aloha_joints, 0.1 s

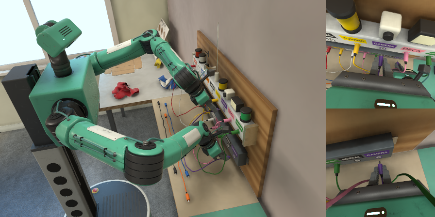R joints 101 49 -122 106 -127 50 -106, 676 -280 105, 58 1 -82, 2 -100 0, 12. L joints 107 -4 -101 78 73 -78 86, 665 -155 282, 57 0 -82, 1 -100 0, 12. Torso joints 626. Base. Camera 375 -1021 913, 7 83 -56, 98 -15 -10
[1.862, -0.068, -1.756, 1.361, 1.279, -1.357, 1.495, 0.11, 1.770, 0.862, -2.128, 1.853, -2.215, 0.868, -1.841, 0.11, 0.626, 0.000, 0.000, 0.000]

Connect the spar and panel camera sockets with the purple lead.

[1.859, -0.069, -1.756, 1.355, 1.278, -1.354, 1.492, 0.00, 1.769, 0.859, -2.128, 1.848, -2.212, 0.867, -1.844, 0.00, 0.626, 0.000, 0.000, 0.000]
